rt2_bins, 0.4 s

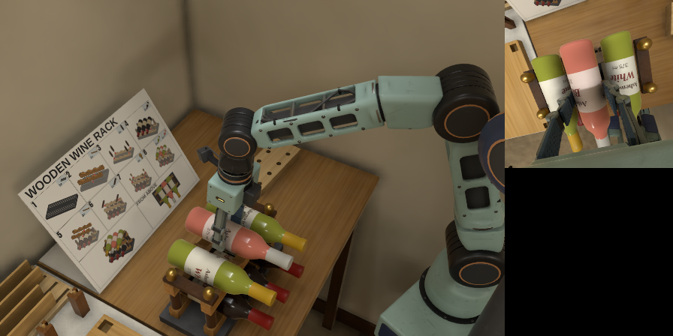R 402 314 206, 10 5 -99, 34 -94 -1, 57. Base. Camera -145 724 1070, 53 -47 -71, -65 -76 0

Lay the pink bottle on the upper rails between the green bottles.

0 128 126 117 127 129 128 170 128 128 128
